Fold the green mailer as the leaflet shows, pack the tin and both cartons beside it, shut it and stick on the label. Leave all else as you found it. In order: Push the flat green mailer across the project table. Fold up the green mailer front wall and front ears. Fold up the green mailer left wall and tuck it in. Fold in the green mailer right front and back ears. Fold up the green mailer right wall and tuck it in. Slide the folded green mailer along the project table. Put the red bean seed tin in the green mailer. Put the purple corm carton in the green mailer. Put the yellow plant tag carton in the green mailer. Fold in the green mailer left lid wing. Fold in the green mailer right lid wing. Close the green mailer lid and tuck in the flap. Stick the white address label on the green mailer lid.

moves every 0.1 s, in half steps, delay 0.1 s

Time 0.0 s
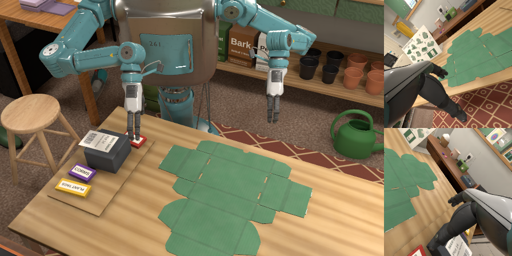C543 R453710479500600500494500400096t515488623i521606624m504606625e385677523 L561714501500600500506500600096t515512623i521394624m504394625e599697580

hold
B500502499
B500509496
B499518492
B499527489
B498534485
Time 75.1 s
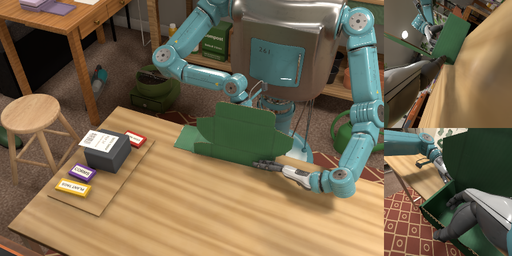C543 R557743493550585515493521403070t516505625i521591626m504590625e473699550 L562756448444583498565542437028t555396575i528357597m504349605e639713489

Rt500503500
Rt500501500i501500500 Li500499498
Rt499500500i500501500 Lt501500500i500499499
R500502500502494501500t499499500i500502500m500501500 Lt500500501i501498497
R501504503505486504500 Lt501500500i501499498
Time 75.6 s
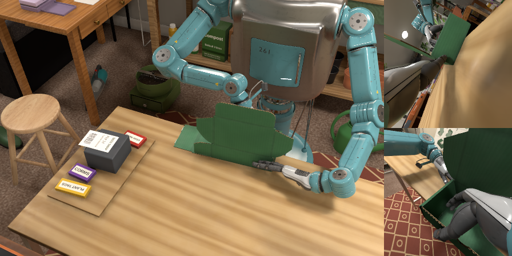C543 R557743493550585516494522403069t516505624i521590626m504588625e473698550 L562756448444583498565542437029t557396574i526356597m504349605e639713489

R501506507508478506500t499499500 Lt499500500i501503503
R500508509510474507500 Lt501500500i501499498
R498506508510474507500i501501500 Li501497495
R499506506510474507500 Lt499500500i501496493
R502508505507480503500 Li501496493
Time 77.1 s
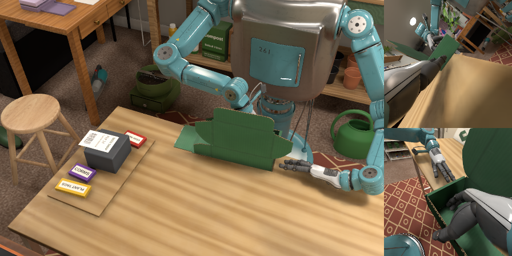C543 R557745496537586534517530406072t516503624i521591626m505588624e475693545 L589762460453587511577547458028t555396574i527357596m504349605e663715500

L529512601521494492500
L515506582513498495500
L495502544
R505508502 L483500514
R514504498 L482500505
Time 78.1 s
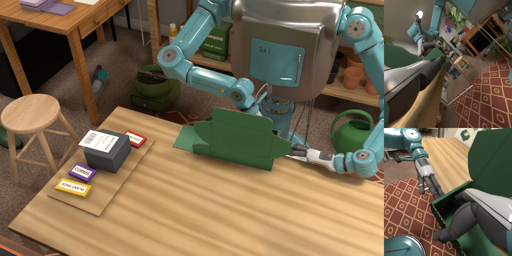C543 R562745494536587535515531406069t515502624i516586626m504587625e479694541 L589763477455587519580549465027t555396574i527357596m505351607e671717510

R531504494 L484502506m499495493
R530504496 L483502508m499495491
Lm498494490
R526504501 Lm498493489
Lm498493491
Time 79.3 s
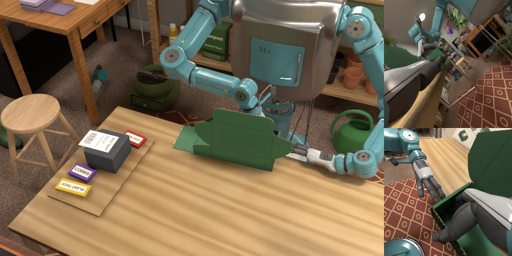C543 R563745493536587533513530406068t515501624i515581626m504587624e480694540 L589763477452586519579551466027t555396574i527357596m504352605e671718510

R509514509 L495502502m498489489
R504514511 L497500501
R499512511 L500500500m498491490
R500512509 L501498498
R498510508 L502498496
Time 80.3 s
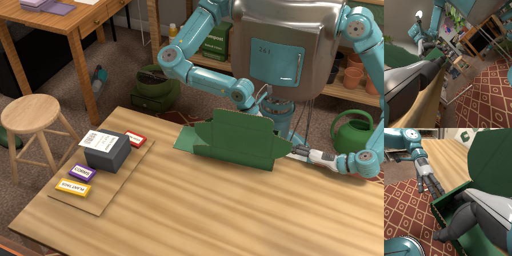C543 R561745494537587534517530406071t516503624i519588626m506589624e478694542 L592764476456588519580548465032t555396574i527357596m503342595e672716510

hold
hold
L513472500498488490500m500501500
L525440498494480480500m500500499
L521416498490482473500m500501500
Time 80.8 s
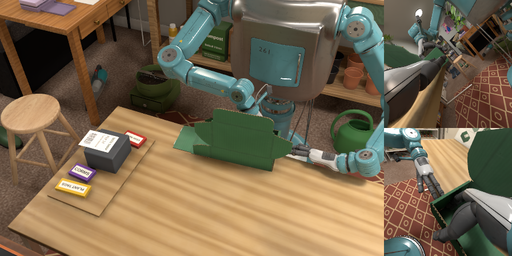C543 R561745494537587534517530406071t516503624i519588626m506589624e478694542 L594760476460590516585543469029t555396574i527357596m504347602e679712511

L503408493490490469500
L490400489489496466500m500500501
L482398487490498465500
L467412485490500465500
L451430482490502465500
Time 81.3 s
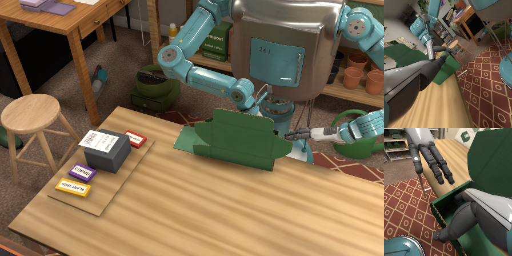C543 R562745494536587534517530406071t516503624i519588626m506589624e478694542 L594735474488599503595513472029t555396574i527357596m504346602e679699497

L437444480490504465500
L436452482491504467500
L457470487494504480500
L485490495497502492500
hold
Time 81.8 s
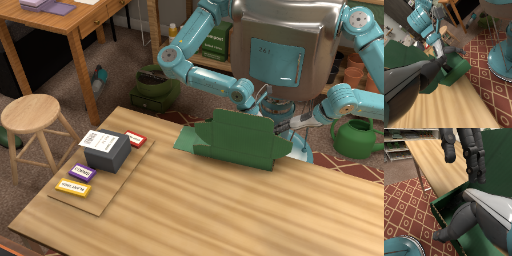C543 R562745494537587534517530406071t516503624i519588626m506589624e478694542 L582723469514599496594486469029t555396574i527357596m504346602e659698483

hold
hold
Lt503502501i499501502
Lt519519511i498508509m500505504
Lt522547529i496522520m500521515
Lt500575543i495531523m500534519
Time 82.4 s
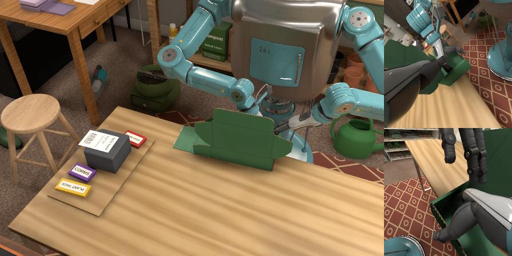C543 R561745494537587534517530406071t516503624i519588626m506589624e478694542 L582723469513599496594486469035t567406581i526362602m504350606e659698483

Lt457589540i497523516m500536516
Lt446570522i498515508
Lt455541505i499509504m500514503
Lt478520497m500506501
Lt489508497
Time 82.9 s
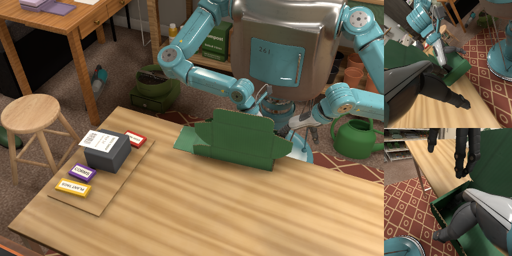C543 R562745494537587534517530406071t516503624i519588626m506589624e478694542 L582723469513599496594486469096t522506625i521393624m504392625e659698483

L492508503
L477522512
L474530514
L486526507t500501500
L497522501
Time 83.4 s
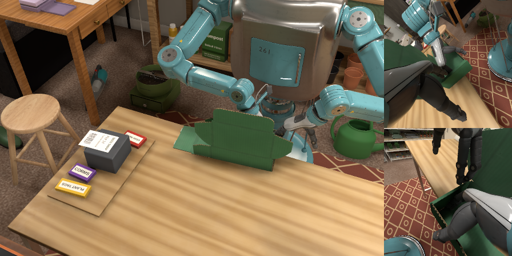C543 R561745494537587534517530406071t516503624i519588626m506589624e478694542 L578728471514599496594486469096t515512623i521394624m504394625e657700484

L500518500
L500518500
L503524499
L503528499
L504530500m499497501
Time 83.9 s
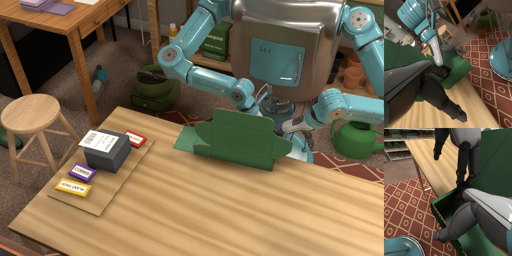C543 R561745494536587534517530406071t516503624i519588626m506590624e479694542 L577730471510599495594489469096t515513623i521394624m505396624e658702485

L505530498
L505530498m499495502
hold
Lm498494502
Lm498493502
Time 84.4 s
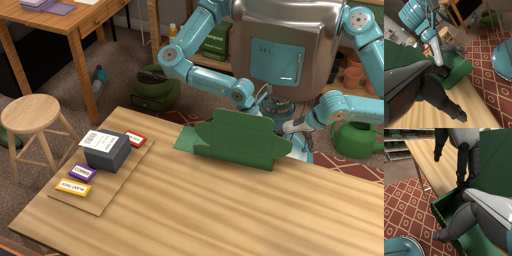C543 R561745494536587534517530406072t515503624i519588626m506590624e479694542 L577731471507600496595492468096t515513623i521394624m505397624e659702486

Lm498492502
hold
Lm497491501
Lm497490501
hold
Lm497489501
Lm497489501
Lm497488500
hold
Lm496487499
hold
R501510503 Lm496486499
R498510504
Lm496486499
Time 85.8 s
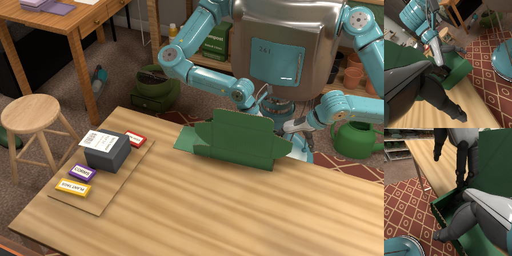C543 R561745494536587534517530406072t515503624i519589626m506590624e478694542 L578730471507600495594492468096t515513623i521394624m504396626e659702486

R497510503 Lm496485498
Rt500499500m498502501
Lm496485498
Lm496485498
hold
Lm496484498
L500526500
L500520500m496484497
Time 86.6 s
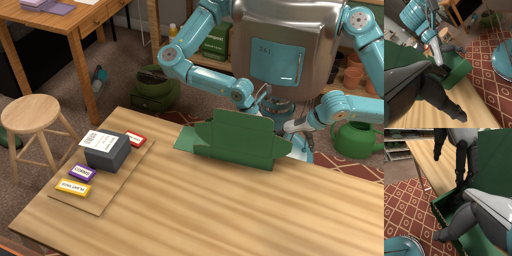C543 R561745495536587534518530406073t515502624i519590626m506590624e478694542 L578730472507600496594492468096t515513623i521394624m504395626e659702486

L498516499
L498514499m497484497
L498512499
Rt500502500m498499501 L499504497m501500500
L501504498m503510502
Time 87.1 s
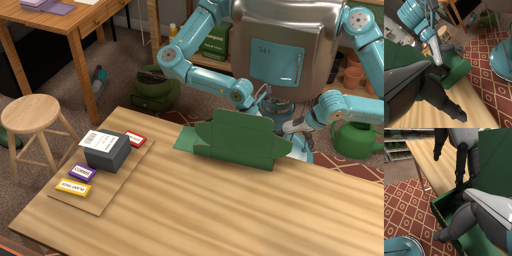C543 R561745495537586534518530406073t515502624i520590626m507590624e478694542 L578730471511599496594488468096t515513623i521394624m501380623e658702485

L501502498m503512502
Lm502509501
L501502498m501506500
L501500498
Lm500505501
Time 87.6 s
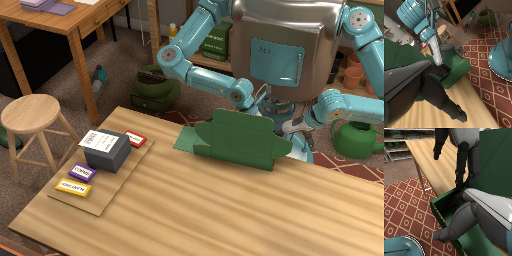C543 R561745494537586534518530406071t515503624i520590626m507589624e478694542 L578730471513599496594487469096t515512623i521394624m504391624e657701484

Lm500505501
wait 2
L503506499m500505501
L503510499
R498508504 L501512498
R496508505 L501514498
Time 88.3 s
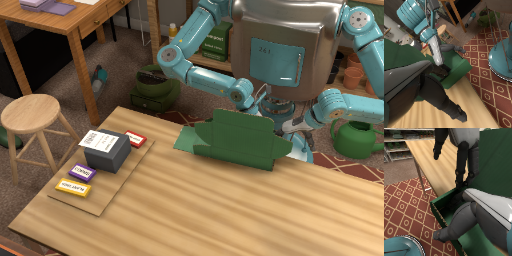C543 R561745495537586534518530406071t515504624i520590626m506589624e478694542 L578730471512599496594487469096t515512623i521394624m504393625e657701484

R494508504 L503516499m500504502
R494506504t500499500m498502501
R494506504
R495506502 L503516499
R495506502t500499500m498502501 L503520499
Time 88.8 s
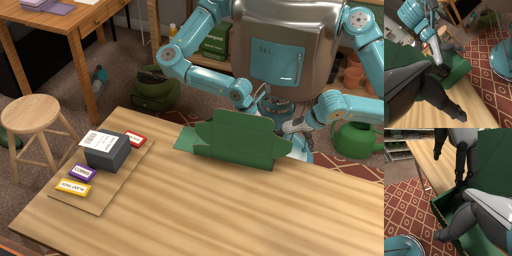C543 R560745495537586535518530406073t515503624i521592626m506590625e477693543 L577730471511599496594489469096t515512623i521394624m504394625e658702485

Rt500499500m498503501 L504524500
R496506500m497503501 L505526498
L505524498
Rm496502501 L503514497i500503501
Li500504501
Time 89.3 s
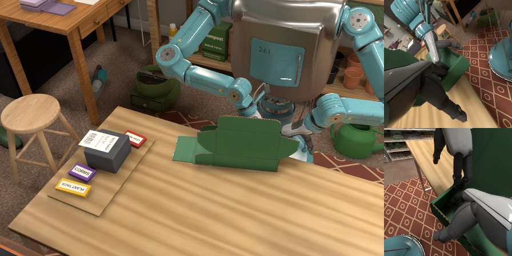C543 R560744495537586535518530406074t515502624i521592626m505592625e477693543 L578734471512599496594487469096t515512623i521392623m504396626e658703485

hold
Li501504502m500501500
hold
Li501505502
Rm497502501 Lm500500499
Li500506502
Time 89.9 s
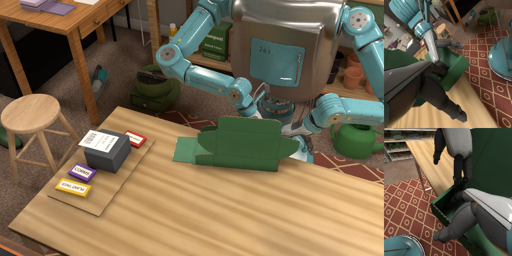C543 R560744495537586535518530406075t515502624i521592626m504592625e477693543 L578734471513599496594487469096t515512623i522392623m504395626e658703485

Rm497502500
Rm497502500 Li500506502m500499500
Li500506502
Li500506502
Lm500499500
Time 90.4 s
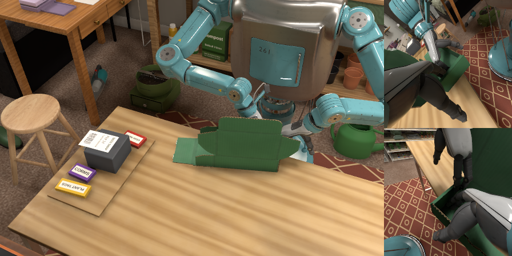C543 R560744495537586535518530406075t515502624i521592626m504592625e477693543 L578734471513599496594487469096t515512623i521393624m504394625e657703485

Li500506502
hold
Rm498502501 Li500506502
hold
Li500507502
hold
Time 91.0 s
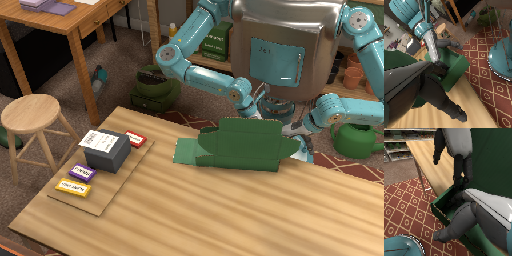C543 R560744495537586535518530406075t515502624i521592626m503592625e477693543 L578734471513599496594487469096t515512623i521394624m504394625e657703485

hold
Rm499503501
Li500507502
Li500508502
Li500509502
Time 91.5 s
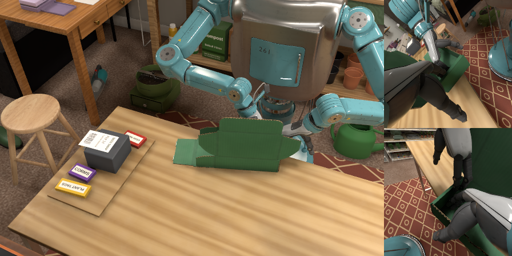C543 R560744495537586535518530406075t515502624i521592626m504592625e477693543 L578734471513599496594486469096t515512623i521396624m504394625e657703485

Li500509502
Li500509502
hold
Rm498502501 Li499510502
Li499510502
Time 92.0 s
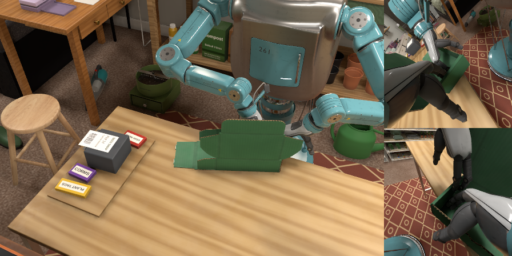C543 R560744495537586534518530406075t515502624i521592626m504593625e477693543 L578734471513599496594486469096t515512623i521398625m504394625e657703485

Rm498501501 Li499511502
Rm498501500
Li500510502
Rm498500500
Li500509502
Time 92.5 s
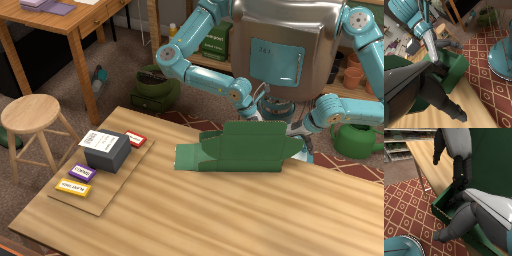C543 R560744495537586534518530406075t515502624i521592626m504593625e477693543 L578734472513599496594486469096t515512623i521402626m504394625e657703485

hold
hold
Rm498500501
hold
Rm498499501
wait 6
Rm497499501
hold
Li499508501
hold
hold
Rm498498501
hold
Rm498499500
hold
hold
hold
Rm499500501
hold
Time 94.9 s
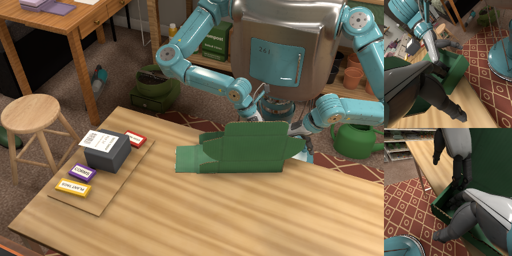C543 R560744495537586535518530406074t515502624i521592626m504591625e477693543 L578734472513599496594486469096t515512623i521403626m504394625e657703485

Rm499501501
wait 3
Rm499502501 Li500507502
hold
hold
Li500507501
Li500506501
Rm499502501 Li500505501
Rm499503500 L503502499
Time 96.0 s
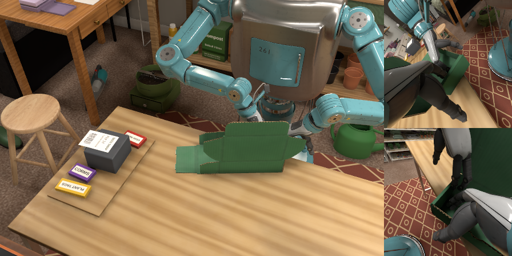C543 R560744495537586535518530406074t515502624i521592626m504591625e477693543 L578734471513599496594486469096t515512623i521402627m504394625e657703485

Li500504501
hold
Li500503500
hold
Rm498503501 Li500502500
hold
hold
Li501503501
Li501504501
hold
hold
Rm498504501
hold
Li500505501
hold
hold
Rm499504502
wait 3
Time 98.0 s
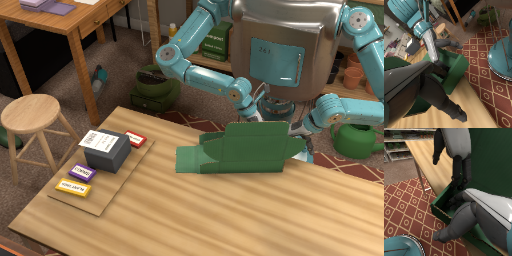C543 R560744495537586535518530406075t515502624i521592626m504592625e477693543 L578734472513599496594486469096t515512623i520402626m504394625e658703485

Rm498505500 Li499505501
hold
hold
Li500505501
hold
Rm498505500
hold
Li501505501
hold
hold
Rm499505501
hold
hold
hold
hold
hold
hold
hold
Li500505501
hold
Rm498506501
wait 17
Rm498506500
hold
hold
hold
hold
Rm498505501
hold
hold
hold
hold
hold
hold
hold
hold
hold
Li500504501
hold
hold
Li500505501
hold
Li500504501
hold
hold
Li500503500
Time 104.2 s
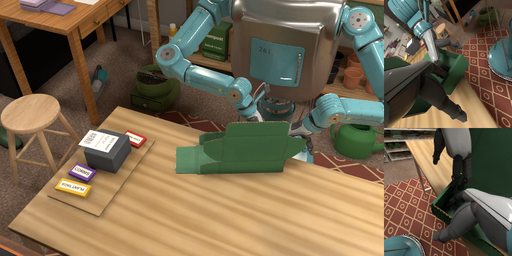C543 R560744495537586535518530406075t515502624i521592626m504592625e477693543 L578734471513599496594486469096t515512623i521402626m504394625e658703485

hold
Rm499505501 Li500502500
hold
hold
Li500503501
hold
Li501504501
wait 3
Rm498505501
Li500504501
hold
hold
Li500505501
Li500504501
hold
hold
Li500503500
hold
hold
